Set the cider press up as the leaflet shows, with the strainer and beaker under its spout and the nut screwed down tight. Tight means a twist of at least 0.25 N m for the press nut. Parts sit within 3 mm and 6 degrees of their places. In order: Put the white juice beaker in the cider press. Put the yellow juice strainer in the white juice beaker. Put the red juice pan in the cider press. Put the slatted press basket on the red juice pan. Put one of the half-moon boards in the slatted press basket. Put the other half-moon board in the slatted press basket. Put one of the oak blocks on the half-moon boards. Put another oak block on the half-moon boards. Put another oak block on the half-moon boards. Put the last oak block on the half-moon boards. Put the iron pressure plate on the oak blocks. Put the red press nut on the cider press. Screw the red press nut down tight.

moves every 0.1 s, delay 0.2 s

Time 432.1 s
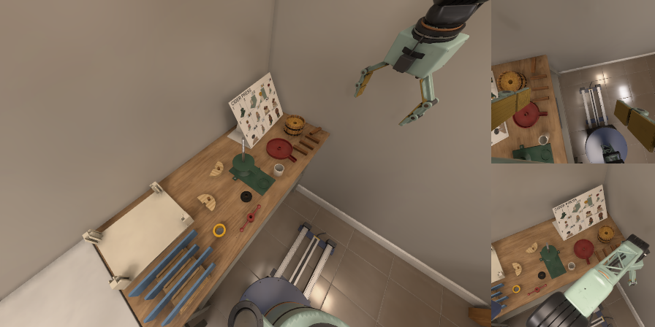C553 R619590386513598513551505414176e571451278 E540553

hold
B497500503
B490500513
B480500525
B470500538
B462501548
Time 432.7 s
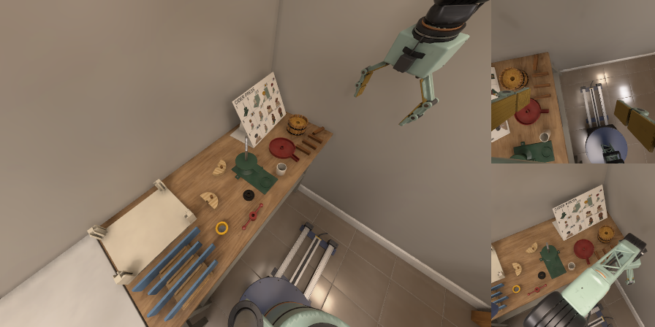C553 R619590386513598513551505414176e572451278 E540553

B454503558
B447506565
B442509571
B440513575
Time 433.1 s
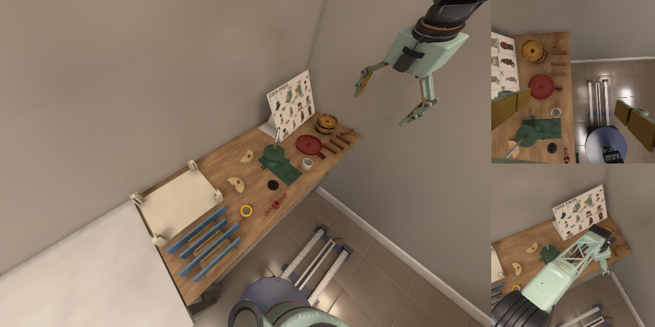C553 R619590386513598512551504414176e575451279 E540553

B440516576
B442519575
B446522572
B451523567
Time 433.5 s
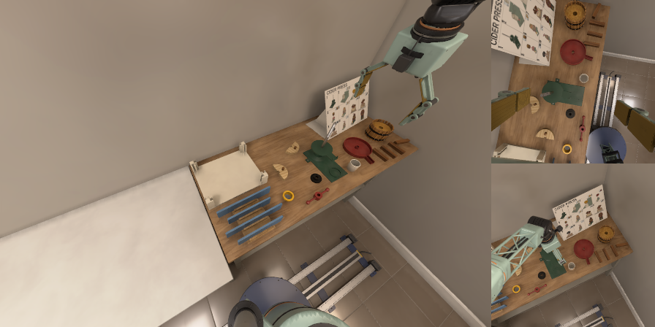C553 R619590386514598512551503414176e576451279 E540553

B458522559
B466521551
B474518541
B482513529
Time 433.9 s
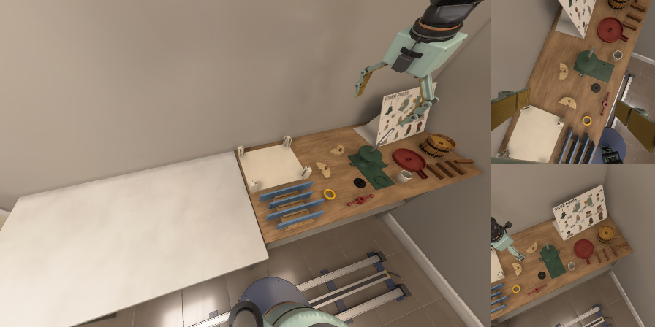C553 R619590386515598512551503414176e574451278 E540553

B490508516
hold
hold
hold
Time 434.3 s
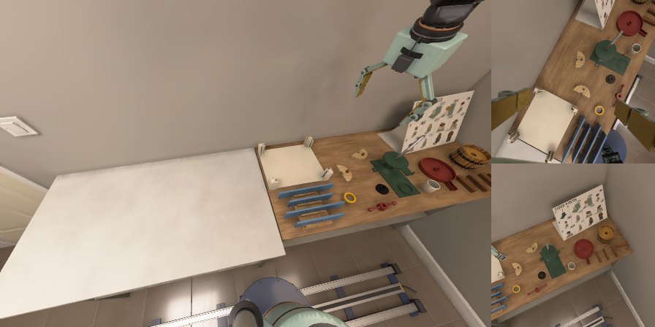C553 R619590386515598513551503414176e571451278 E540553

hold
hold
hold
E495499
E477493
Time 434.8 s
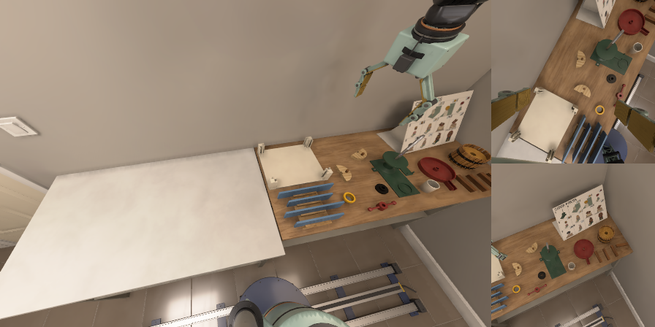C553 R619590386513598513551504414176e571451278 E540553

E446484
E413474
E383466
E365461
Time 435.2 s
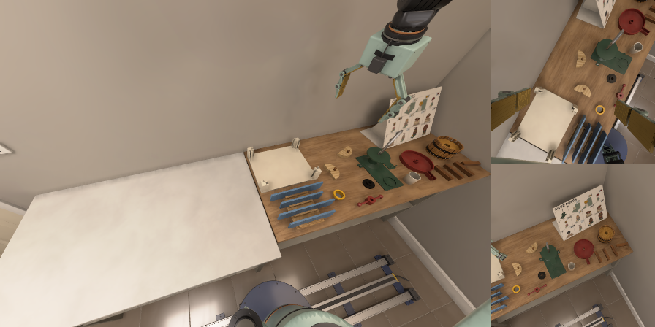C550 R598591400512598515562505422176e564452287 E533551

E360459
E368462
E389468
E420477
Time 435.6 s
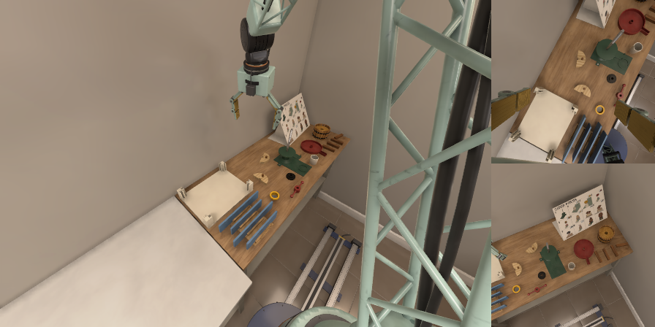C541 R492594427502598519594505468176e525455313 E500541

hold
hold
hold
hold
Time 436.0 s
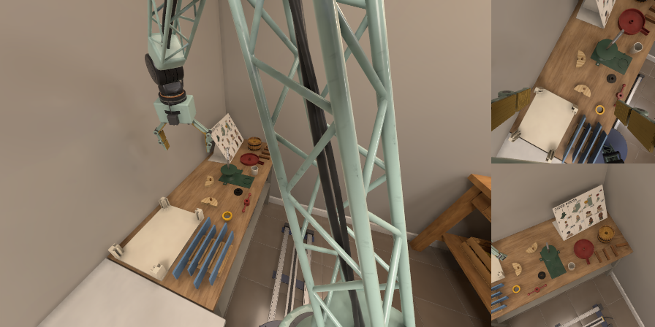C535 R426596413495598518600505501176e495457316 E480536

hold
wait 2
R506505505498506501460
R513511510496514503460
R519517516494520506460
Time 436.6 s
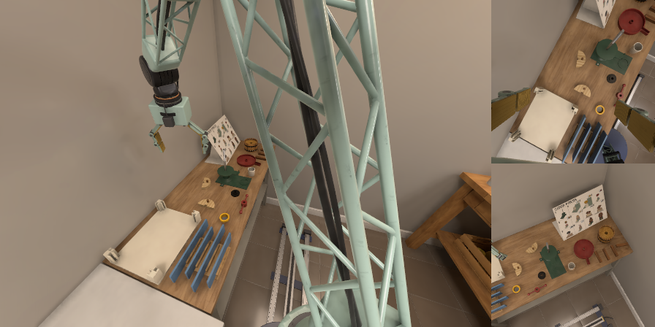C535 R425596412495598518600505501176e495457317 E480536

R521518517492525507460
R522518518491527508460
R520518517491528508460
R520515515492528507460
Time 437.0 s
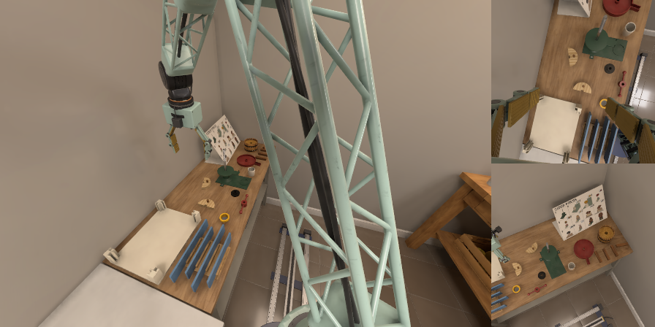C535 R432602418492599511596510472139e497460324 E480536

R519515515492528507460
R518515515491528507470
R517513514491527507500
R516514513490527507500
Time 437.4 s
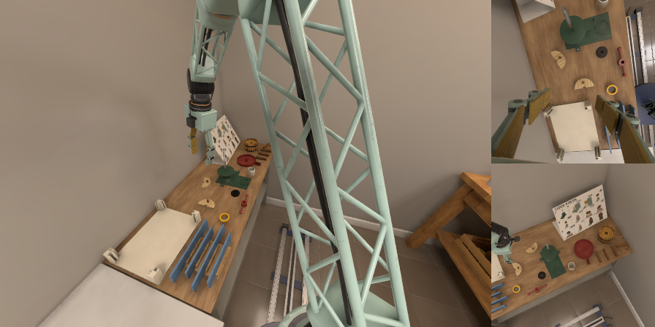C535 R441609425484599502573514433097e502463335 E480536

R516513513490528507500
R516513513490528507500
R515512512490527507500
R515512512489527507500
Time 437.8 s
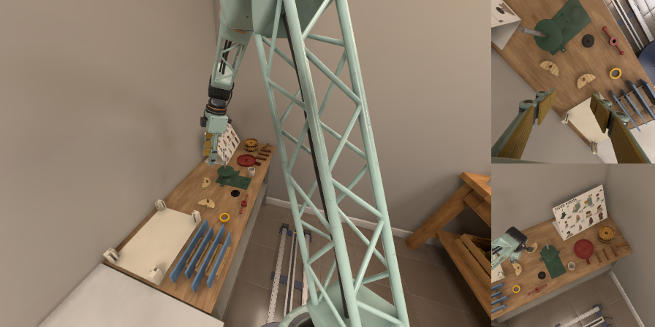C535 R448615431474596496537507407082e507467344 E480536

R515512512489527507500
R515513512489527507500
R515512511488526507500
R515511511487526506500
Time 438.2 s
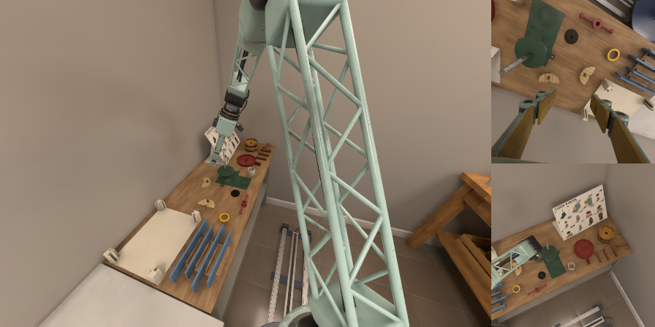C535 R454621437462592494495492400082e514471352 E480536

R514512512487527506500
R513512512487527507500
R514511511487526507500
R514511511487526507500
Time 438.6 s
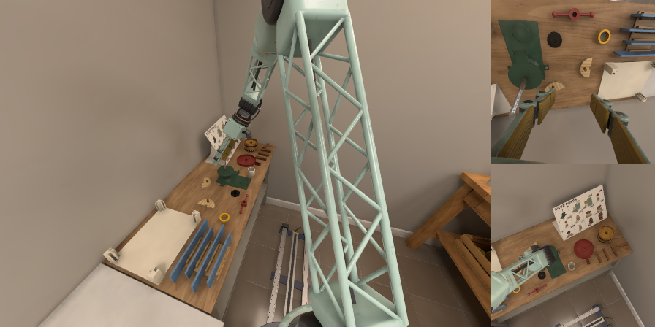C535 R462627442450586495454468417082e522476361 E480536

R514511511486526507500
R515511512486525507500
R514512512486525507500
R514512512485525508500
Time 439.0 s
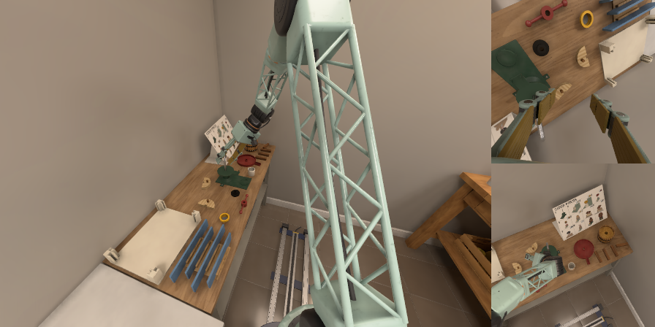C535 R467631447441581498433449446082e527479366 E480536

R514511511485525508500
R515512512485525508500
R514511511485525508500
R515512512485525508500
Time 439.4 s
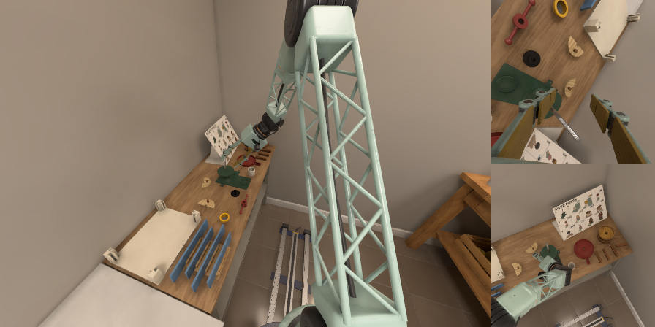C535 R474637452432573505427432493082e536485373 E480536

R514513512484524509500
R515512512484524509500
R515513512484524509500
R515513512484524509500
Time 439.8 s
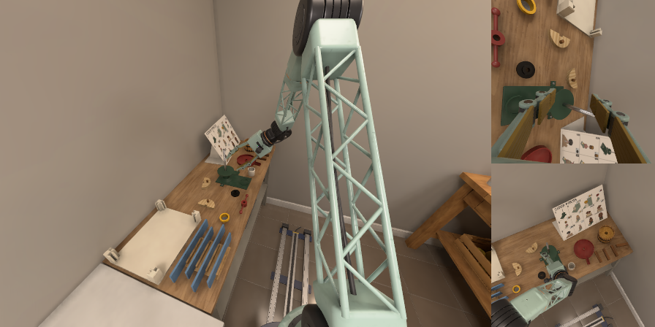C535 R479641457427567513439427531082e541489377 E480536

R516514513484524509500
R516514513485523510500
R517514514485523510500
R517515514484524510500
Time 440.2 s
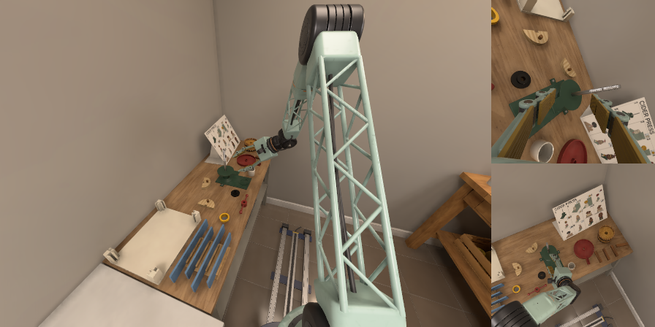C535 R487648464425561525471435571082e548496383 E480536

R518516514484524511500
R519517515485524511500
R519518516485523511500
R520519516485523511500
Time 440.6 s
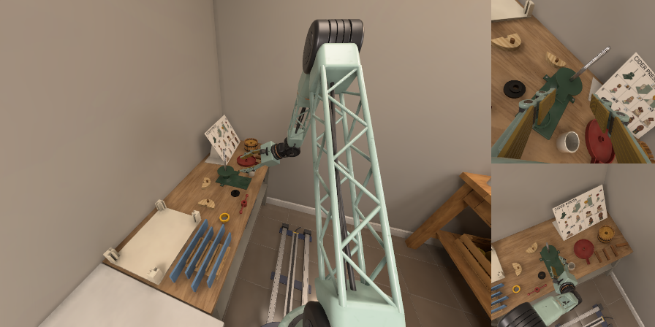C535 R495655470426556537510455589082e553502387 E480536

R522521518485524512500
R523523518486524512500
R523524519488522511500
R519521516491517508500
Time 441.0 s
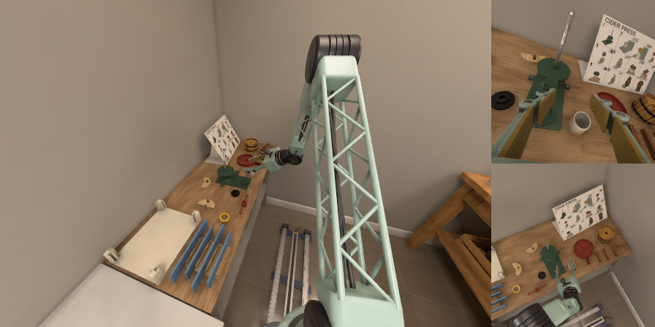C535 R504664478431554549547482586082e557510393 E480536

R515516512494513505500
R508509506497507502500
hold
R500500500
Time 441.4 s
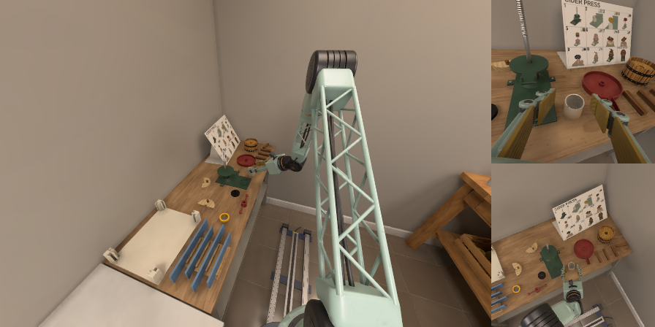C535 R511671483436553556566500575082e559516396 E480536

hold
hold
hold
R496507503
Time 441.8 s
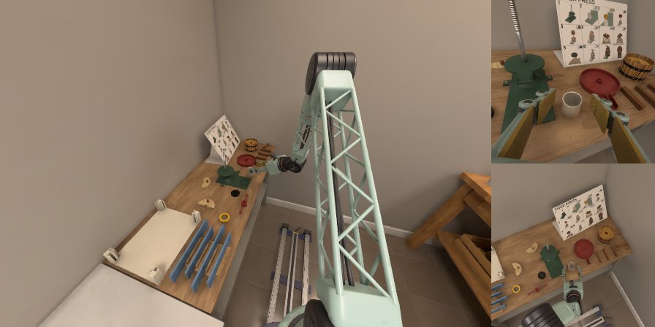C535 R511672484437553557567500574082e559516397 E480536

R492515507
R491520509
R492519507
R494515505
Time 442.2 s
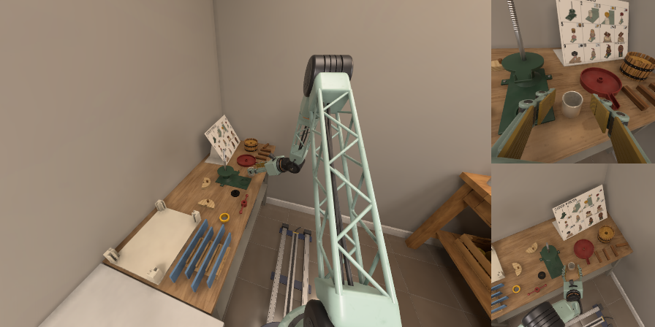C535 R509677486437553557567500574082e558521400 E480536

R495511504500501500500
R498505503
hold
hold
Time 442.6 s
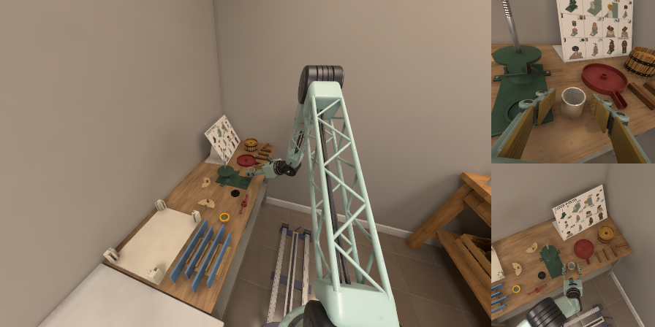C535 R507682488437553557567500574082e556525403 E480536

R500500500500500500460
R500500500500500500460
R500500500500500500460
R500500500500500500460
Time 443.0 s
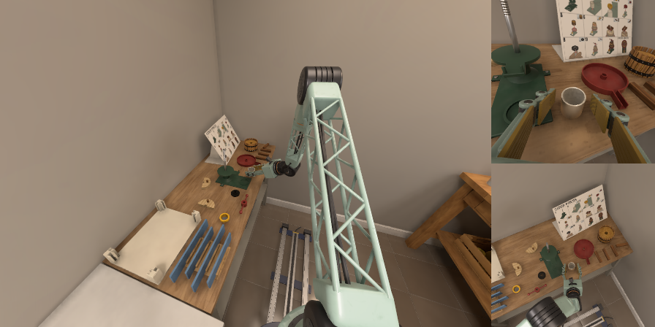C535 R507683488437553557567500574080e556526403 E480536

R500500500500500500460
R500500500500500500460
R500500500500500500490
R500500500500500500490
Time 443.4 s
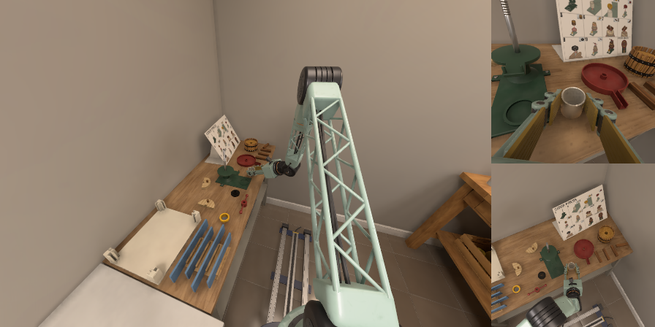C535 R507683488437553557567500574051e556526403 E480536

R500500500500500500490
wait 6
R501500500
hold
hold
hold
R499495497
R497490492
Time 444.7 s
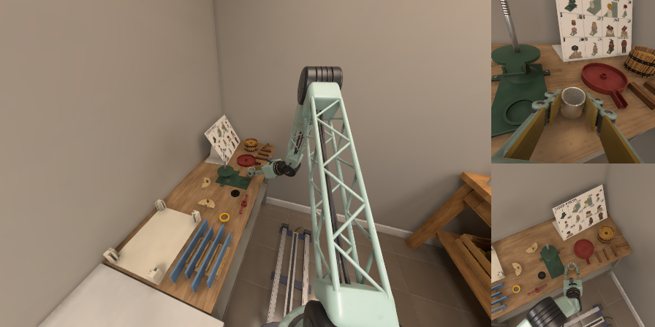C535 R507683488437553557567500574050e556526403 E480536

R492486483
R487486475
R483490465
R481494459
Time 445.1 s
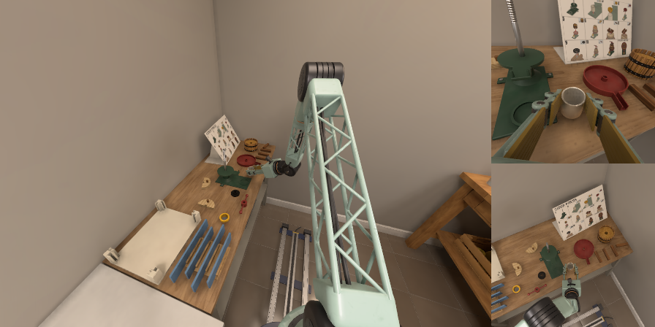C535 R505678483438553558568500574050e553519399 E480536

R479493460
R479491468
R485499483
R494509498
